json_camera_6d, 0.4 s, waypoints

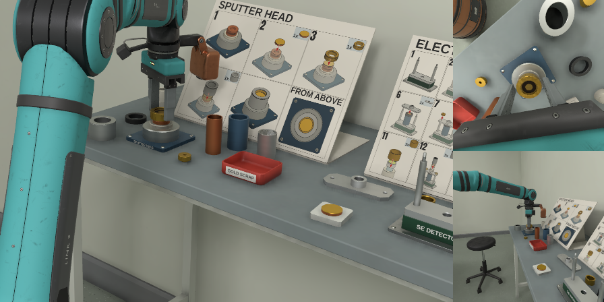R -140 -88 1622, -6 93 37, -54 -34 77, 56. Camera 600, 5 -93 -37
{"arm": {"position": [-0.140, -0.088, 1.622], "rotation": [-0.838, 0.160, -0.522, -0.543, -0.343, 0.766], "gripper": 0.056}}

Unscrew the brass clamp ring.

{"arm": {"position": [-0.140, -0.087, 1.623], "rotation": [-0.892, -0.211, 0.400, 0.449, -0.312, 0.837], "gripper": 0.056}}
